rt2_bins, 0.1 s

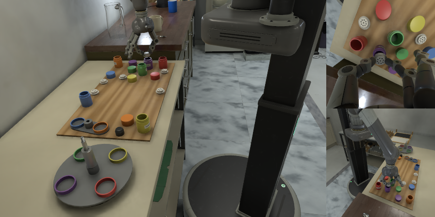R 608 -83 111, 0 0 -100, 57 82 0, 23, tips 0 -25 176, 30 97 176, 0 21 178, -30 100 174. Base. Camera -182 800 533, 52 -64 -56, -81 -58 -8

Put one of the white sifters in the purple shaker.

0 128 128 127 128 128 128 241 128 128 128 128 128 128 128 128 128 128 128 128 128 128 128
